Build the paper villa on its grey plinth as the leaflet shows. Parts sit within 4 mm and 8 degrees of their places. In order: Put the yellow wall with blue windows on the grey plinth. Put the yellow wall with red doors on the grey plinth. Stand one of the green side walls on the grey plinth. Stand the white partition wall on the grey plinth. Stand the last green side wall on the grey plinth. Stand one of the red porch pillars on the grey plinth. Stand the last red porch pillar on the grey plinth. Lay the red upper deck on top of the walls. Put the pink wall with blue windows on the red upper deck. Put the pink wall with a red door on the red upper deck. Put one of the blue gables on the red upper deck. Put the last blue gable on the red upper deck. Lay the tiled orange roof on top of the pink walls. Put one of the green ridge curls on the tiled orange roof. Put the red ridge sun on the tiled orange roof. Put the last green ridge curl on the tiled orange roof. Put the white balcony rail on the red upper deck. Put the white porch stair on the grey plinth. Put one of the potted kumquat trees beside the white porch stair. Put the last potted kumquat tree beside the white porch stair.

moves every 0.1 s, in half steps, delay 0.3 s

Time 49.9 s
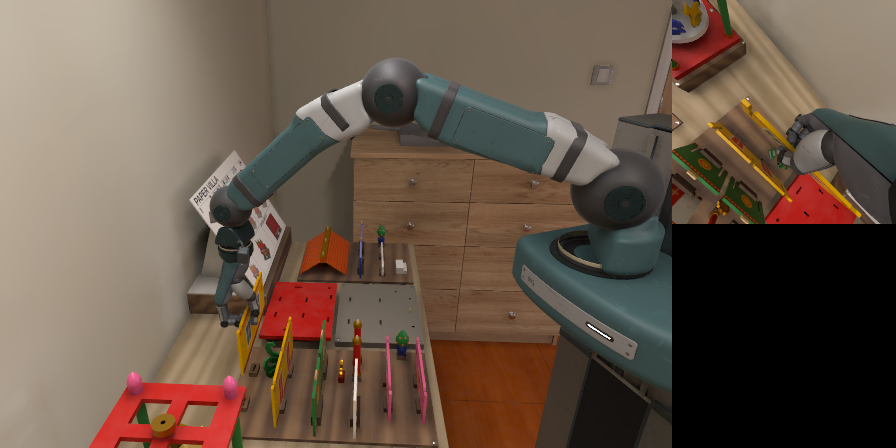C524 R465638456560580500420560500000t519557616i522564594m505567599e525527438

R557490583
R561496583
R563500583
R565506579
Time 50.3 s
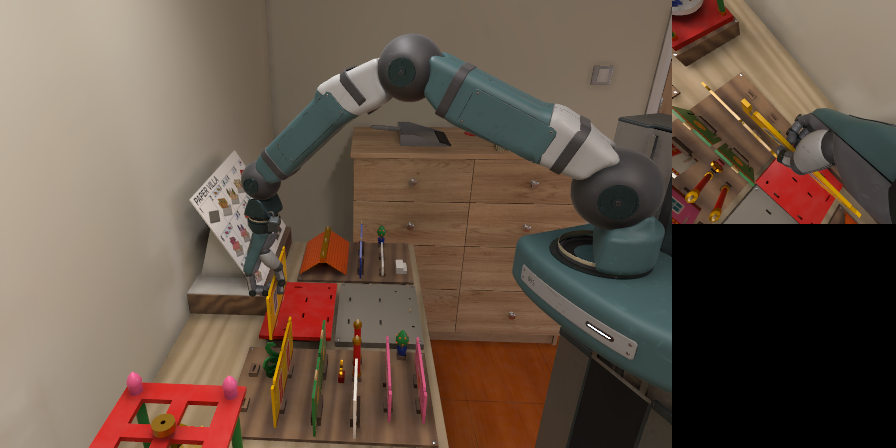C524 R478634474560580500420560500000t519557616i522564594m505567599e532521447

R565510577
R567516575
R567524571
R569534567
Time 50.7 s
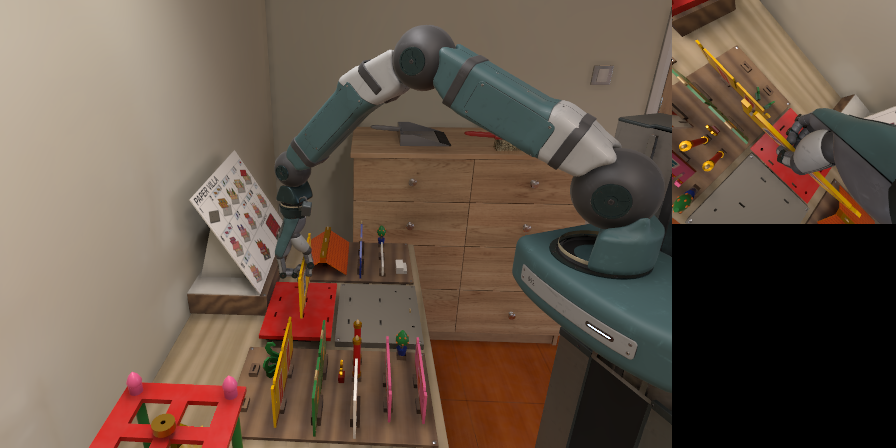C524 R494636494560580500420560500000t519557616i522564594m505567599e539519457

R567542563
R557552553
R545560543500500500500
R528566526
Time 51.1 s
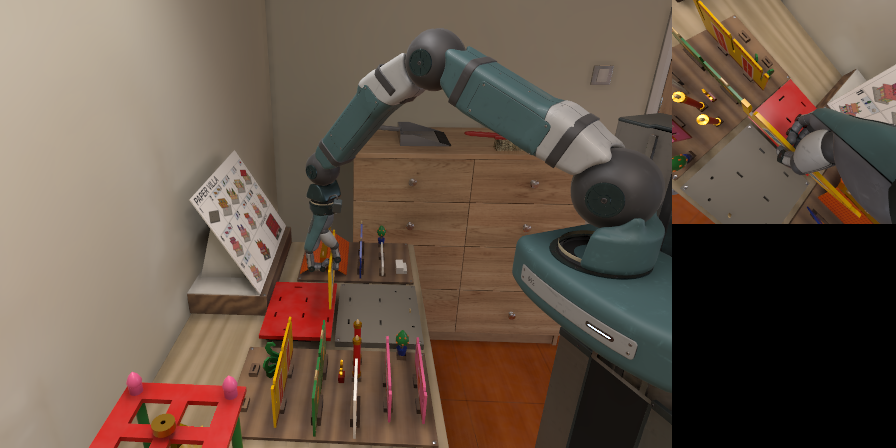C524 R507642507560580500420560500000t519557616i522564594m505567599e545522466

R514562512
R504548502
R500530500
R500516498
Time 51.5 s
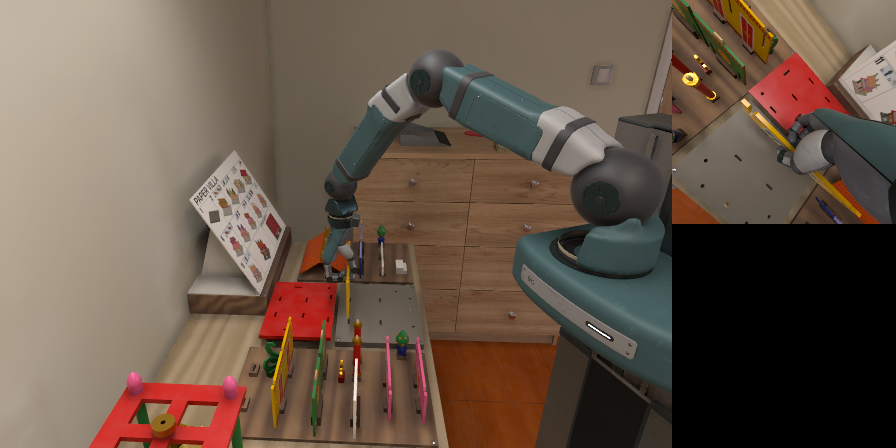C524 R514656513561579499421561500000t519557616i522564594m505567599e546532473

hold
hold
hold
R500510498500502500500
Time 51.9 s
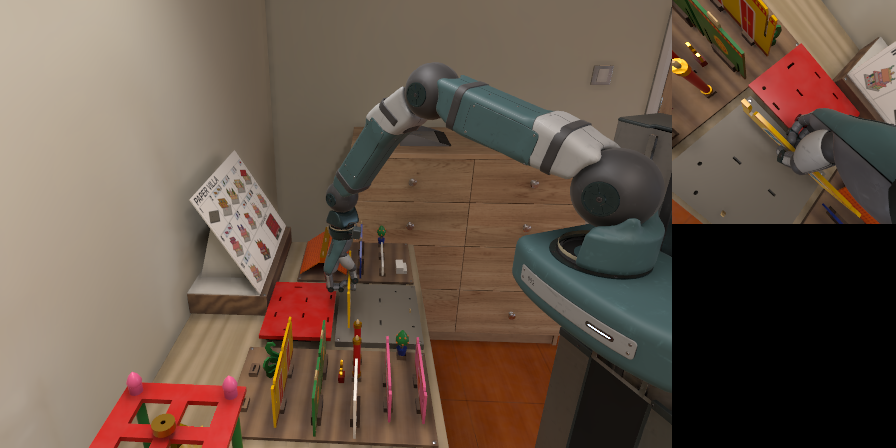C524 R514660513560580500420560500000t519557616i522564594m505567599e545535474

R500520498502504502500
R500522498
R500516500
R500508500
hold
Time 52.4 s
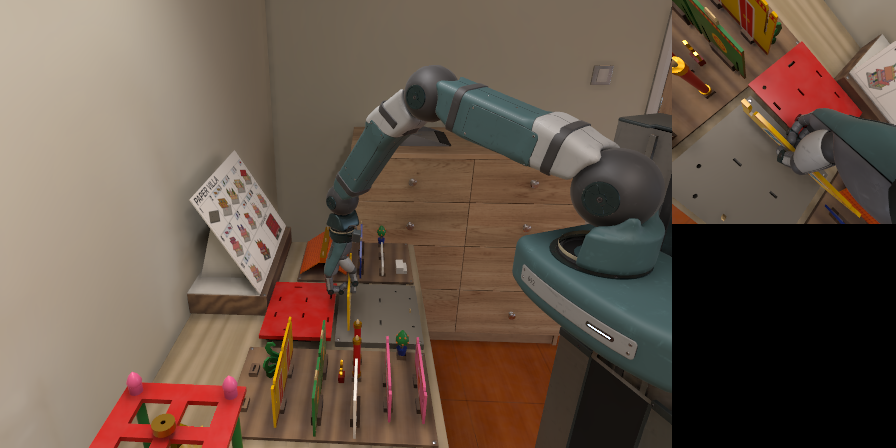C524 R514663513560580499420560502000t519557616i522564594m505567599e545537474

hold
R500506500t500499500
R500510500m500499500
R500508500t500499500
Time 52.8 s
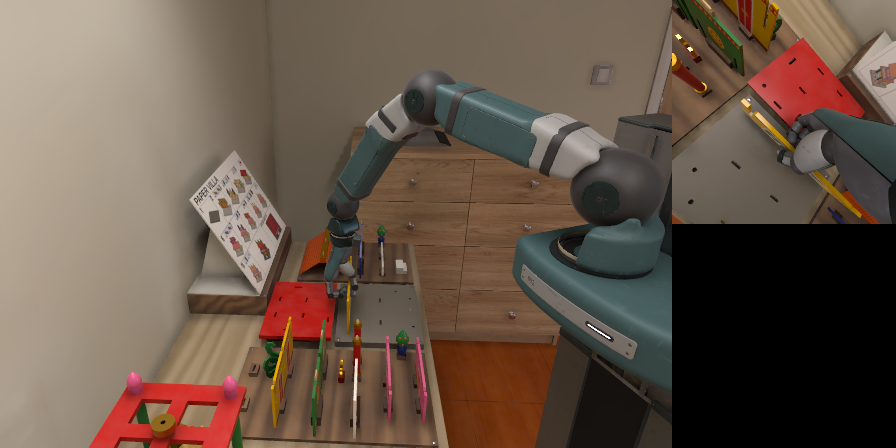C524 R514665513560580499420560502000t519557616i522564594m505567599e544538474

hold
hold
Rt500496502
hold
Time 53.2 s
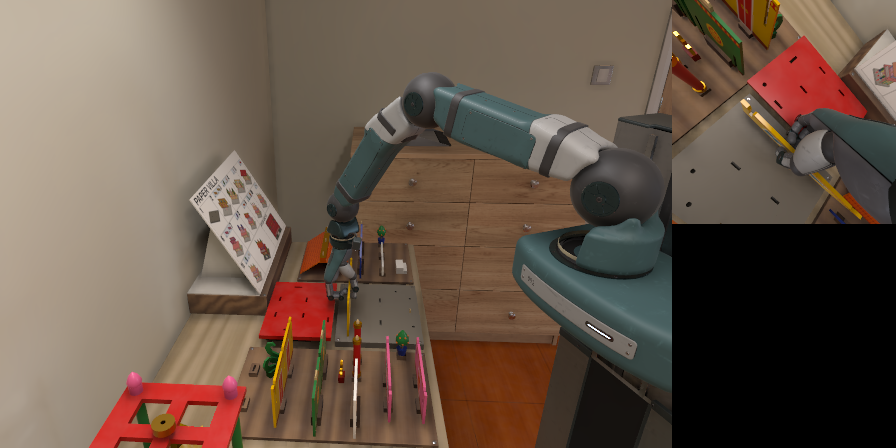C524 R514666513560580499420560502000t519555617i522564594m505566599e544540475

Rt500496502
Rt500496502
Rt499496502
hold
Rt500499500
Rt500499500
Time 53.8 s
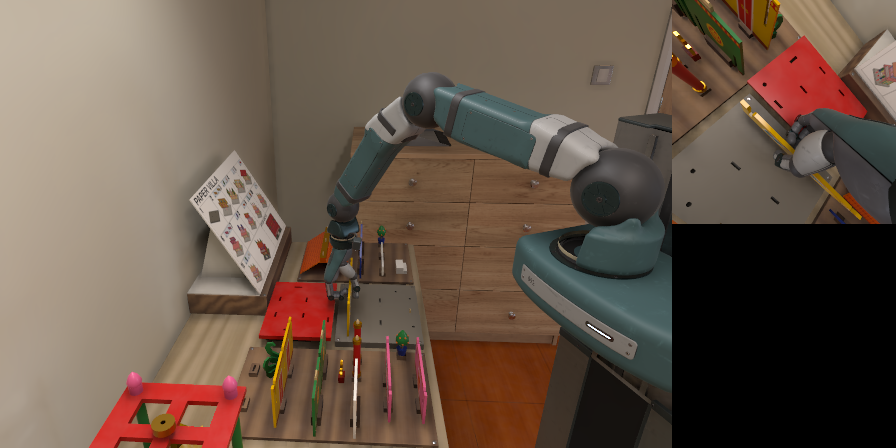C524 R514666513560580499420560502002t518548621i522563594m505566599e544539475

Rt500499500
hold
Rt500499500
Rt500499500
Rt497495503
R496492498
R492482498
R492464500t499498501
R498450500
R500444498
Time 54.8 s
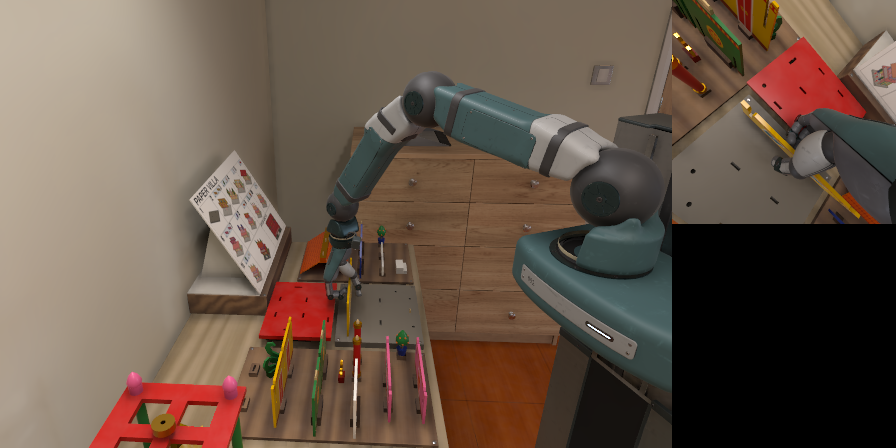C524 R513664513560580499420560502008t515542623i522563594m505566599e544538474

R496446494t500499500
R484454480
R473464462
R461470443500502500500
